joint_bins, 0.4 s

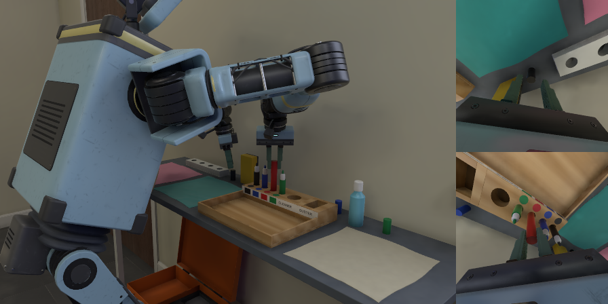R joints -50 137 64 116 -90 63 -154, 467 -172 134, 13 12 -99, -71 70 -1, 19. L joints 101 32 -90 96 -106 75 -156, 535 122 66, 14 -11 -98, 65 76 1, 38. Torso joints 437. Base. Camera -398 -989 452, 62 75 -23, 77 -64 0

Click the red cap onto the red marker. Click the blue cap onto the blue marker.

121 128 130 127 122 127 129 22 128 128 128 128 128 128 128 89 128 128 128 128
